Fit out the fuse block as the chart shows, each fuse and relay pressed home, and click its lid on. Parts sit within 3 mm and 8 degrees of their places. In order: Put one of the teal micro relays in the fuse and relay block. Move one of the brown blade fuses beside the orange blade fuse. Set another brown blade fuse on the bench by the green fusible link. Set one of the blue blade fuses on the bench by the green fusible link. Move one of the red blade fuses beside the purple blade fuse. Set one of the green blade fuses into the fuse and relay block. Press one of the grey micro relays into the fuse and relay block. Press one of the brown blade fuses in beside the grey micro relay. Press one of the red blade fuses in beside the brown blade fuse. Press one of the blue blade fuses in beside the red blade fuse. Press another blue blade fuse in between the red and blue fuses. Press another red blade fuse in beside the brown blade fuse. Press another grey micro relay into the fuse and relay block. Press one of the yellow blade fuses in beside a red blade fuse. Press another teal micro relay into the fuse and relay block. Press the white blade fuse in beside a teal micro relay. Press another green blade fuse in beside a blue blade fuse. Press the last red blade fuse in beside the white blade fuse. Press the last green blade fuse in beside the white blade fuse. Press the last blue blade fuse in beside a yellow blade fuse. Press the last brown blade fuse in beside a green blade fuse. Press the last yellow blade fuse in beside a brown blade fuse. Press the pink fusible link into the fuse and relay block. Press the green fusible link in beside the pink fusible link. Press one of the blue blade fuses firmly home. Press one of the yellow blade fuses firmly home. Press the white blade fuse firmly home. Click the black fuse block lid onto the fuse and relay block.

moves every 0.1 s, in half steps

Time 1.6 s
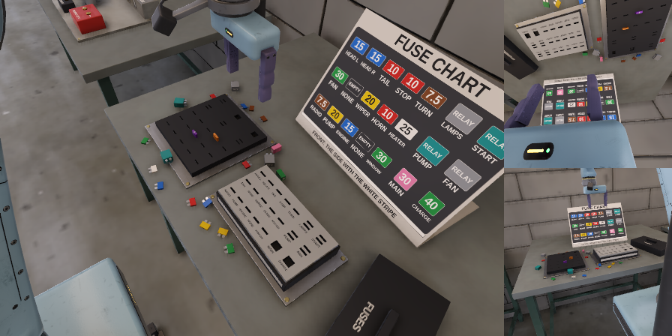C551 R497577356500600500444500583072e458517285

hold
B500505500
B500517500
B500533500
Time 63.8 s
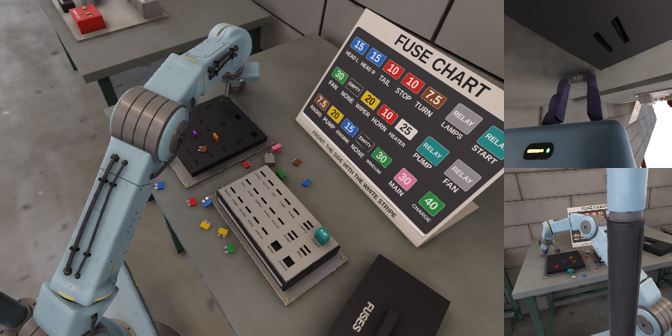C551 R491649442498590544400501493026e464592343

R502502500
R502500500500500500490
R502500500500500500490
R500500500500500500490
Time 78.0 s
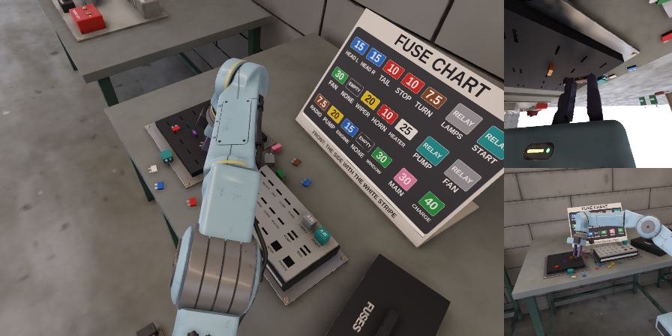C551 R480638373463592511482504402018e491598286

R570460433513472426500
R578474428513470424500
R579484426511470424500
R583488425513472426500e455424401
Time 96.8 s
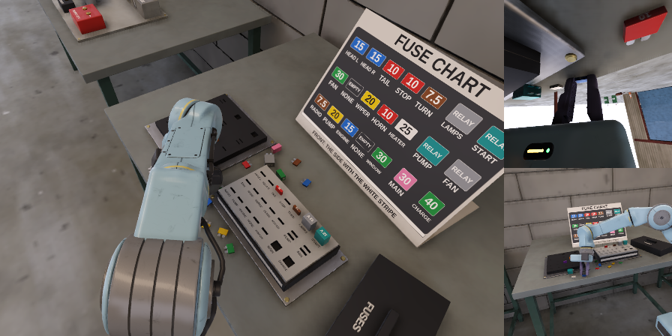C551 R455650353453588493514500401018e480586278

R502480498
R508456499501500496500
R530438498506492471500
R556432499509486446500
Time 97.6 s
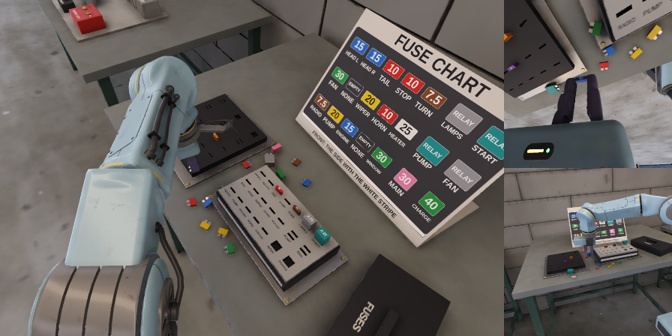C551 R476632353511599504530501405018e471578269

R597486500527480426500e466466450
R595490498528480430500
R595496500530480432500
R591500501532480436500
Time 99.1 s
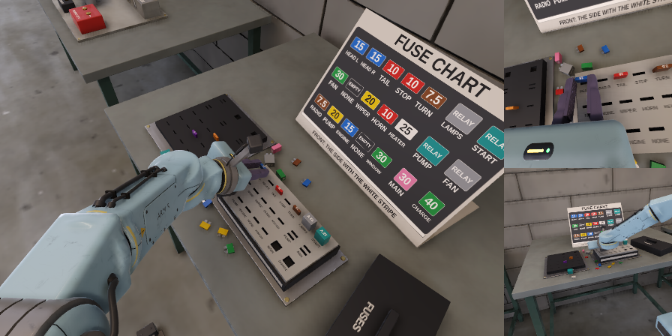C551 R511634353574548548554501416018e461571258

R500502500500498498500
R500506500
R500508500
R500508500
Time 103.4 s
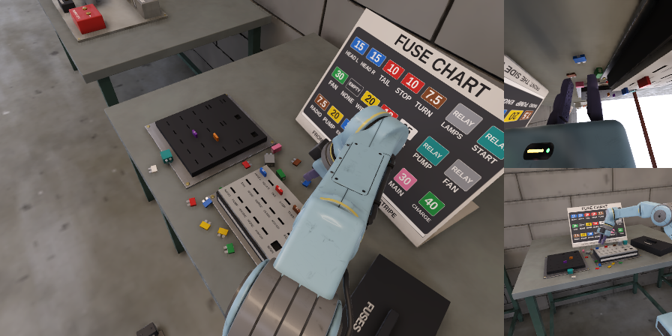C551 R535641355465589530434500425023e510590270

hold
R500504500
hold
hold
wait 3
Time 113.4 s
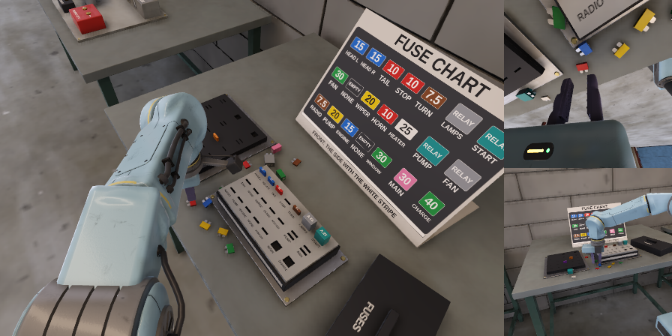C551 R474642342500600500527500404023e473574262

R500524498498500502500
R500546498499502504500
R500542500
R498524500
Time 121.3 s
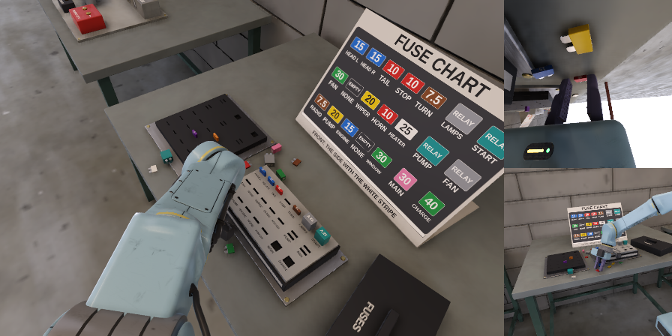C551 R468650340459588522452500412025e479570255

R500506500
R500502502
hold
hold
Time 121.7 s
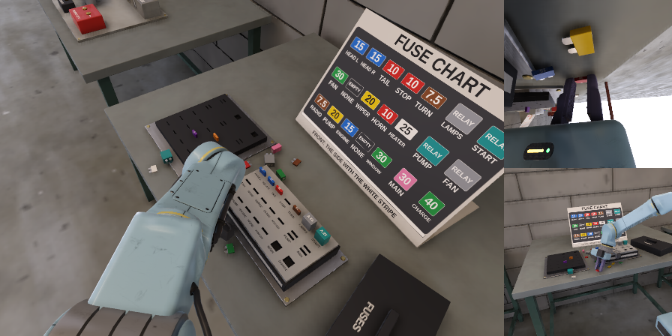C551 R468650340459588523452500412019e479570255

R500502500500500500491
R500502500500500500491
R500502500500500500491
hold
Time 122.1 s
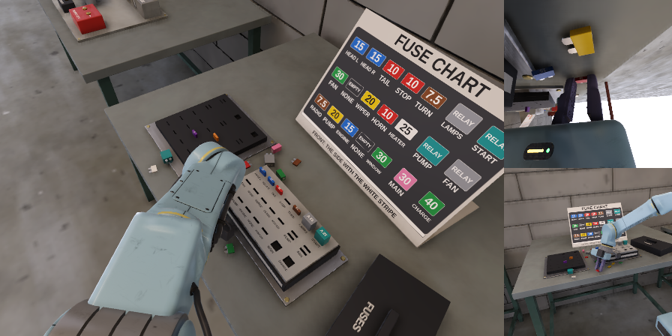C551 R468650340459588523452500412018e479570255

hold
hold
R502482500
R504460500498498498500
R518442498492488485500
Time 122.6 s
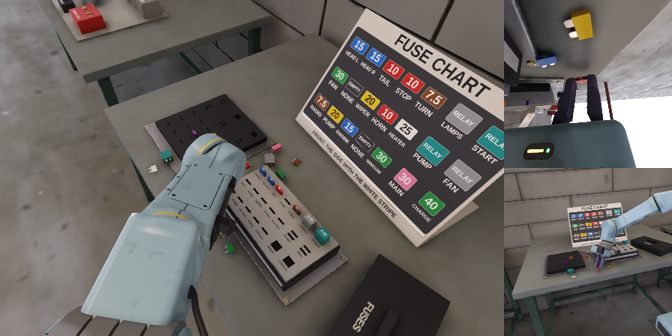C551 R468646340459588522453500412018e479569254

R534440496486476469500
R550448494483470458500
R560458495484466450500e481510523
R566468496485462443500
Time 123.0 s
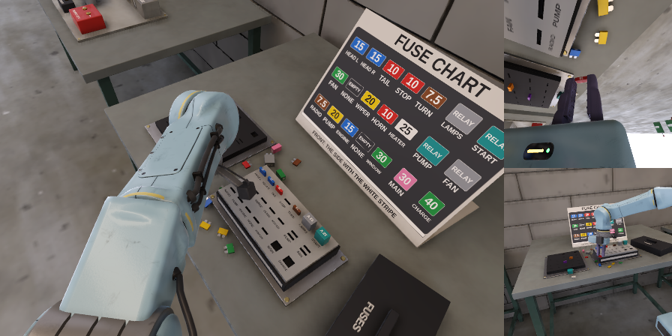C551 R480633339489599504476501403018e476570256

R570474493488460439500
R574482493492458438500
R576484493498458438500
R578488494504458437500
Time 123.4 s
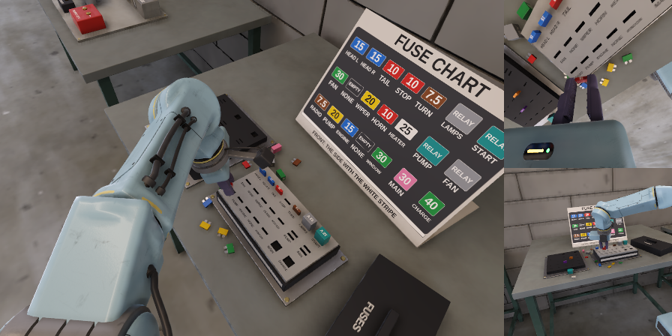C551 R496629337534594503507501400018e472570256

R580490494508458437500
R580494494512458438500
R576498495517458439500
R566502496520462447500
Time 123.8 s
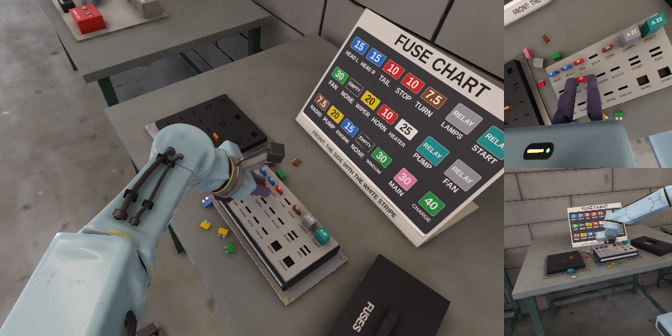C551 R513628336567569527537501407018e470566247

R556504497521466455500e486488471
R548510496518472466500e484494484
R536516496513480476500
R524520497508488487500
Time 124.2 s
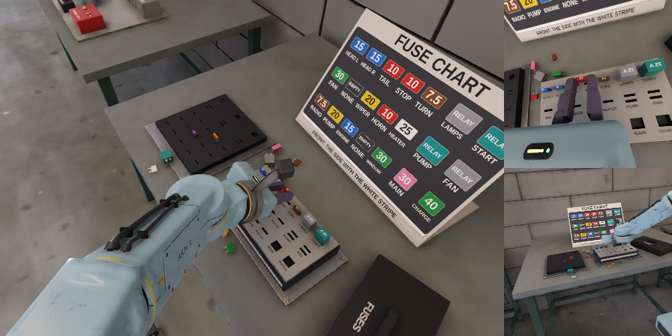C551 R523631335574549547553501415018e467564243

R508520499
R500514500
hold
hold
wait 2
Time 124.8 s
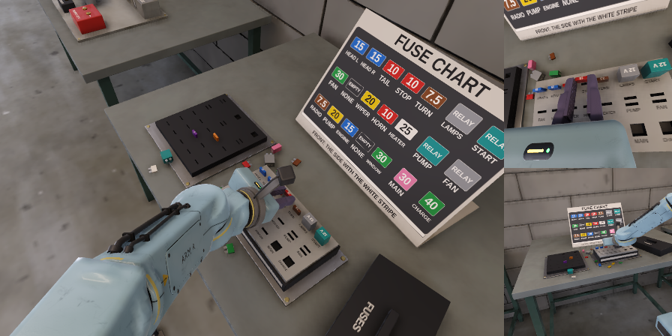C551 R523633335574547548554501416018e467565244

hold
hold
R500508500500498500500
R502514500
R502514500498498500500
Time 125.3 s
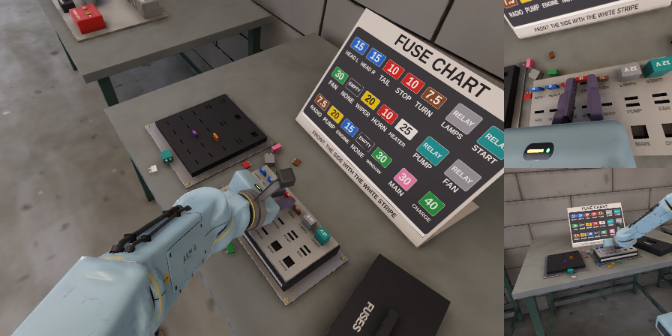C551 R523635335573548549555501417018e467565245

R500510500
R500510502
R500514502
R502518502
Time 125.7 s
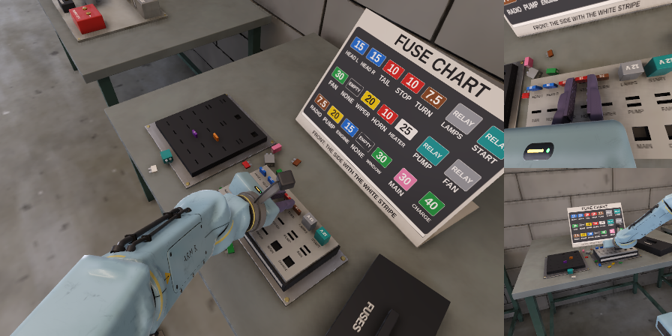C551 R523636335573547549556501417018e467565246

R504524503
R504522503
hold
hold
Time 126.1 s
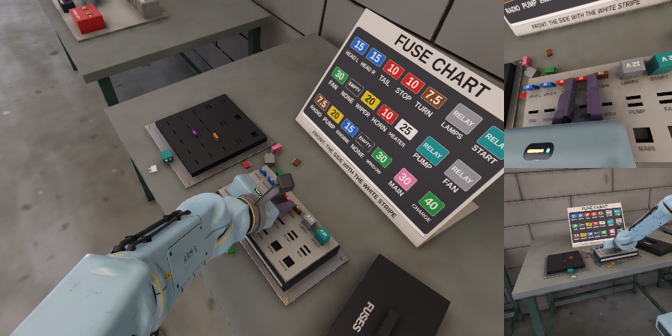C551 R523637335573547550555501417018e467565247

hold
R498508500498500500500
R496504497500500500510
R493502495
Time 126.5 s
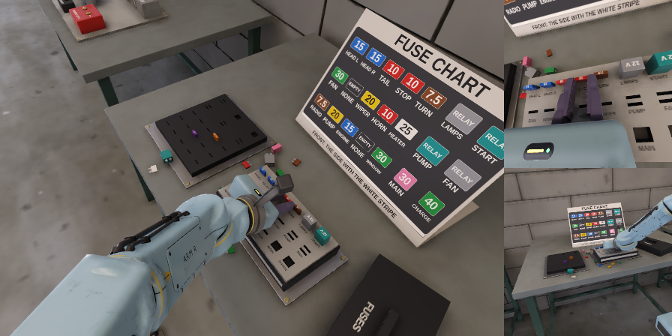C551 R523637335574546550555501417018e467565246

R491502493
R490502499
R488500503
R492498503500498500491
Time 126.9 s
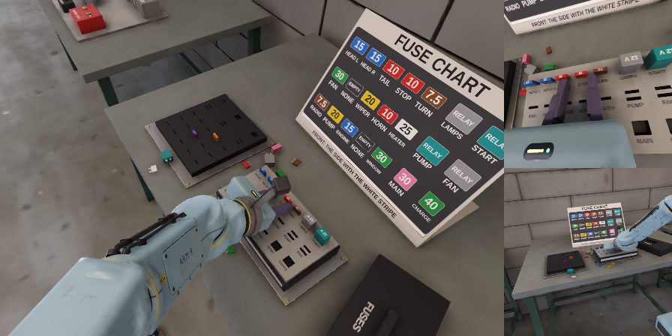C551 R522637334573547549555501417028e467565245

R498498498500500500500
hold
R500500500
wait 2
R498494498
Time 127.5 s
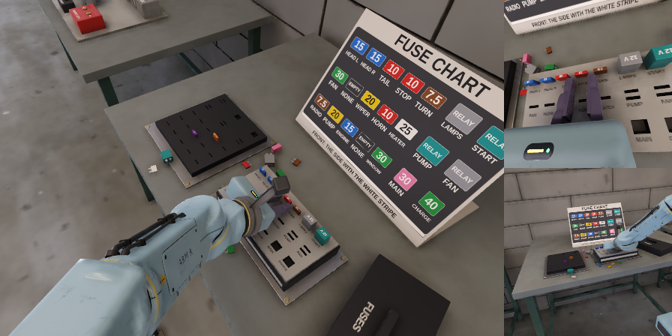C551 R522637334574547549555501417019e467565245

R496486497500500500505
R496472497
R494464499500502502500
R495470505505512511500
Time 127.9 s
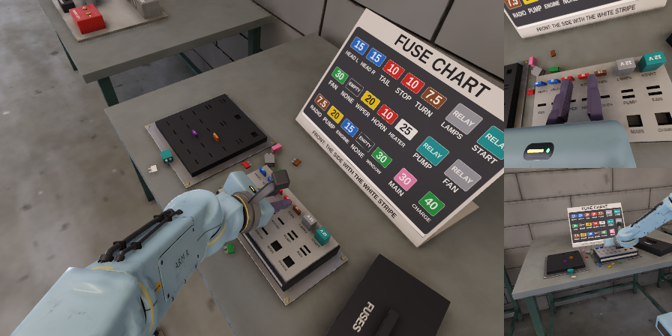C551 R521633333574547549555501416024e467564242

R496480513511526523505
R495490523516540534500
R492494531524550543500
R490498535524556547500
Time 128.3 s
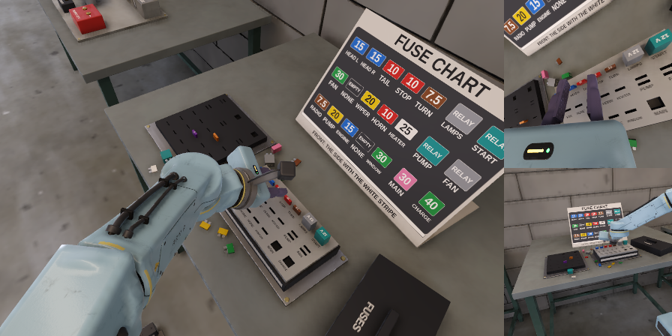C551 R519629337573557538532519407029e467565247

R490500535524554547500
R489502540526556547500
R489502542526556549500
R489502542524554547500
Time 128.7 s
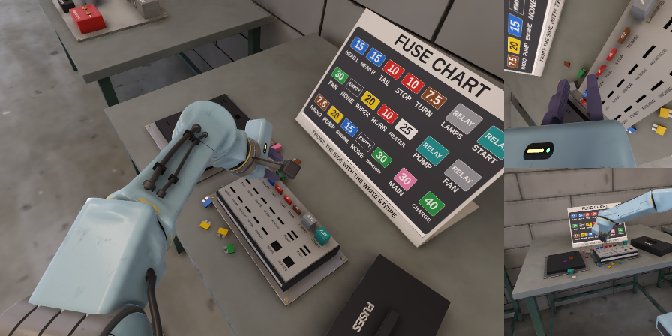C551 R517629347558579520475541413029e470571258

R491500541524554547500
R491504543524554547500
R491504543526554547500
R491506543526554547500
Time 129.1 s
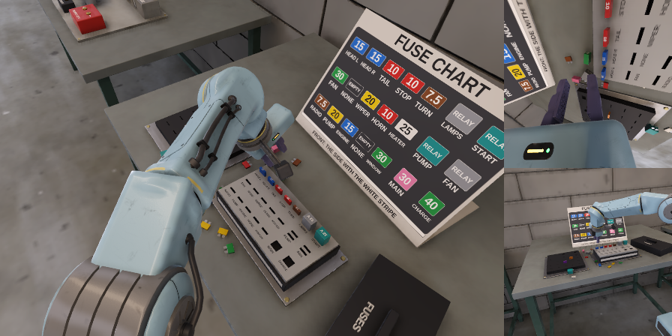C551 R514629356534592517428537441029e476578269

R494506545524554547500
R494510547524556547500
R494512545524554545500
R495520539521546540500
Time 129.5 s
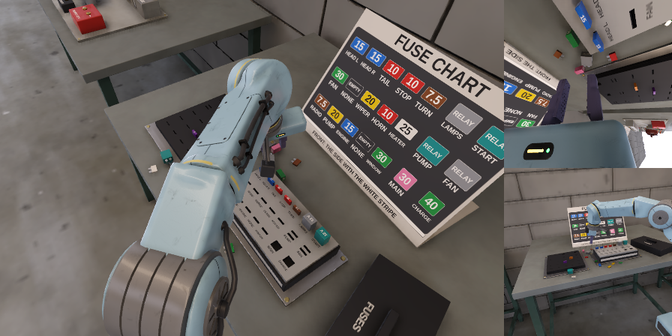C551 R512631366509596525402514483029e483585275

R498530532518536530500
R498528518510520517500
R499520506
R500510502
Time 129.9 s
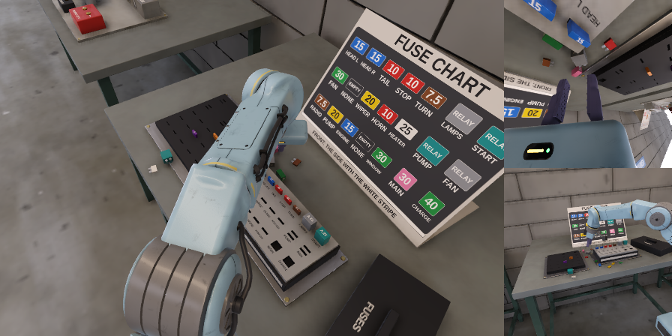C551 R512637371500595532400500501029e486586277

R500504500
hold
hold
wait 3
R500516500502500500500
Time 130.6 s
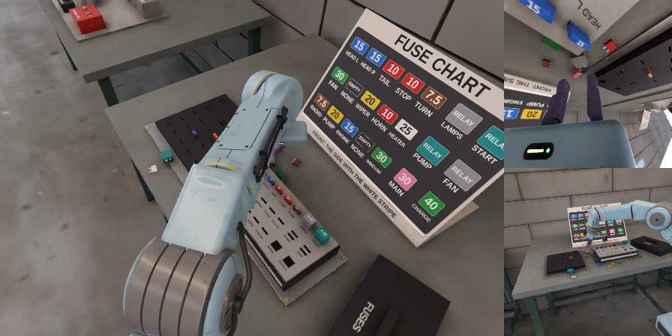C551 R512637371500595532400500500029e486586277

R500530500504498500500
R500536500504498498500
R502532500504498498500
R500528500
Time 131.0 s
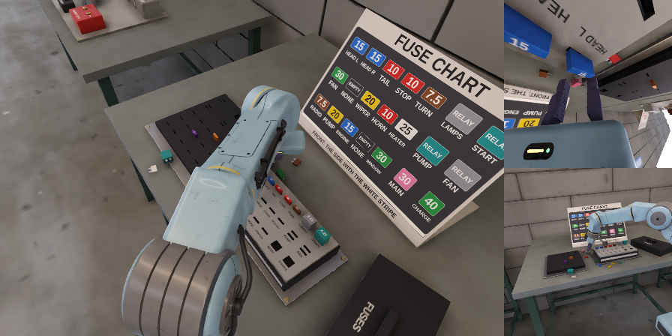C551 R512644371500594535400501499029e486586276

R502522500502500500500
R500514500
R500508500500500500493
R500504500
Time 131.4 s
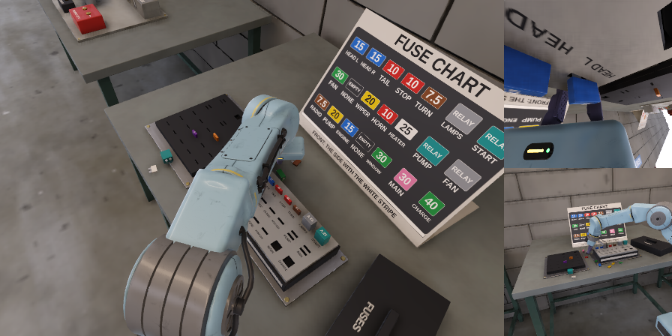C551 R512648371500593536400501499029e486586276

R502502500
R502502500500500500490
R502502500500500500490
R500502500500500500490
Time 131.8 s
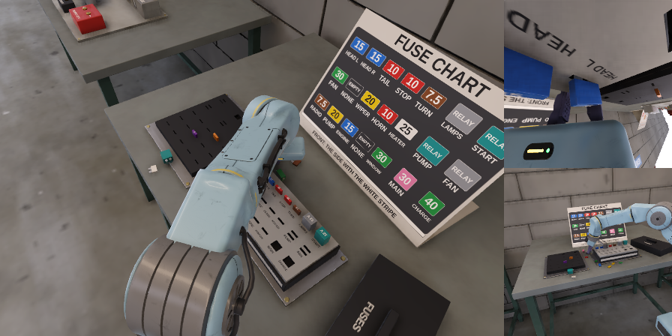C551 R513648371501593536400501499023e486586276

hold
hold
hold
R500480500
R501456496498498498500
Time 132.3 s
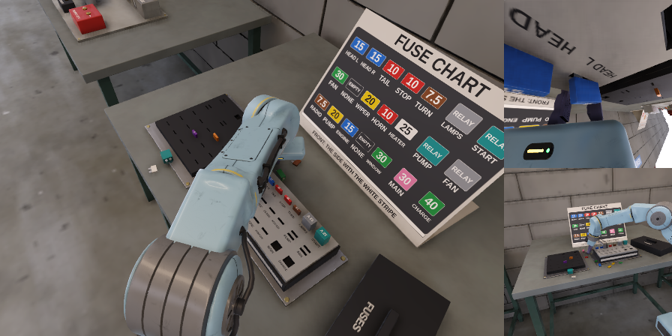C551 R513648371501593536400501499022e486586276

R504426483492486487500e483488490
R506408469485474474500
R508414453479462460500
R513432442474454453500
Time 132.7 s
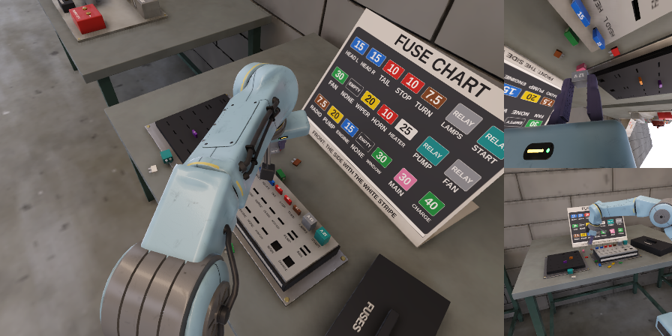C551 R514629364512595527404518480022e482582273

R512450436472452449500
R516462434472450449500
R518470431472450449500
R518476433474452449500
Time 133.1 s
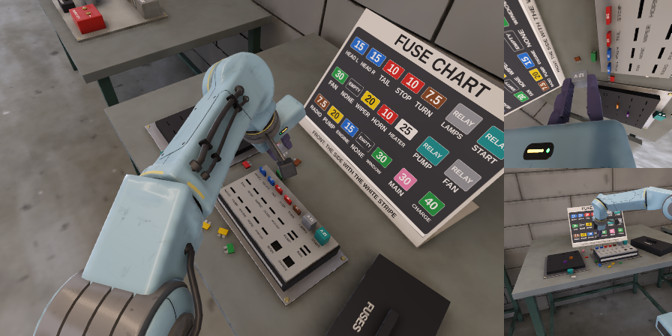C551 R517620350539590518430542442022e475574262

R516484432473450447500
R518488431474450449500
R520492431472452449500
R518494433474452449500
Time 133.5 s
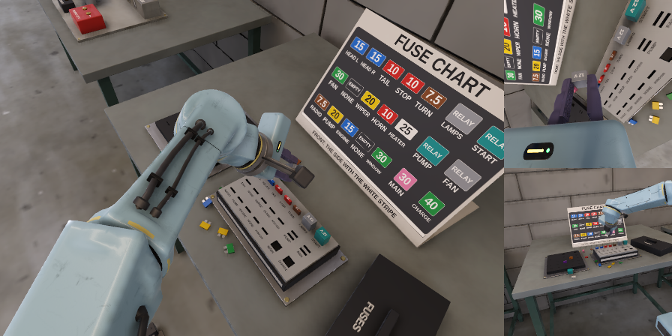C551 R521617337562576520469547417022e470565246

R516500434474450449500
R518504435474452451500
R517510441476456453500
R517514441476460457500
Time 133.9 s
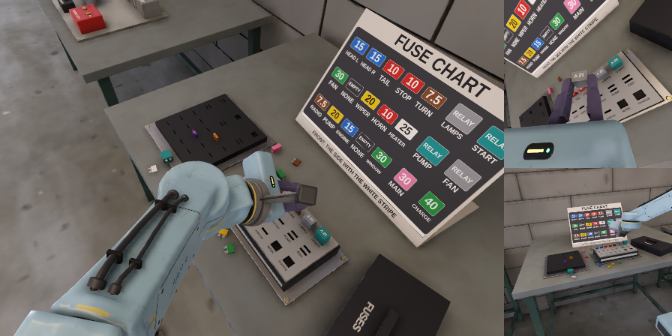C551 R525618321579551535523528407022e470560230

R516520448479462460500
R512526454481464462500
R509542463484472472500
R506554471490482481500
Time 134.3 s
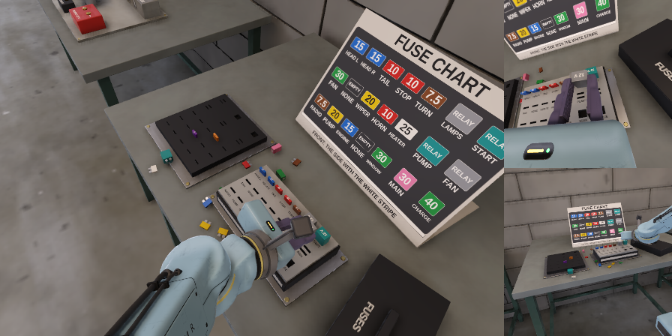C551 R528625310579536549551505414022e472559221

R504546483495492491500
R501528494
R500512500
hold
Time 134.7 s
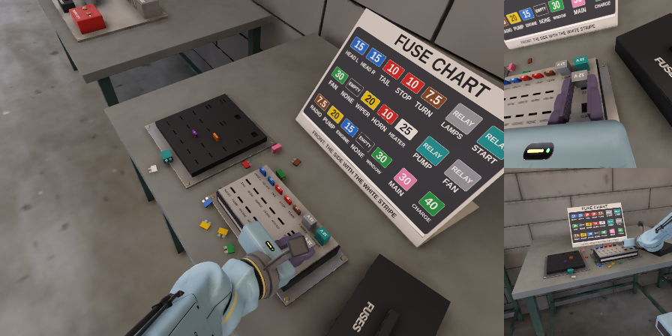C551 R529632308579534551554501416022e471559224

hold
R500498502500498500500
hold
hold
hold
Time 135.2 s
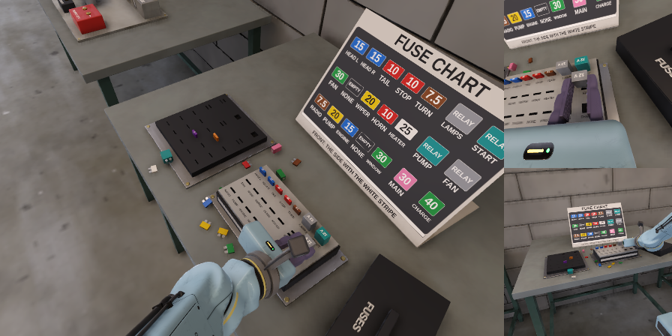C551 R529632308579534552555501416022e472559224

R500502500500498500500
R502504500500496500500
R502506500
R500508500
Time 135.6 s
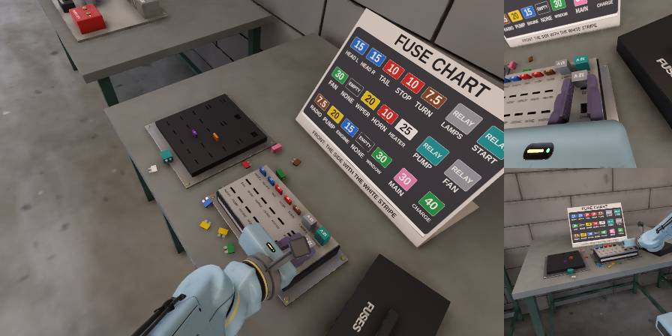C551 R529632308578534553556501417022e472559224

R500510502
R502512502
R502520502
R502524502
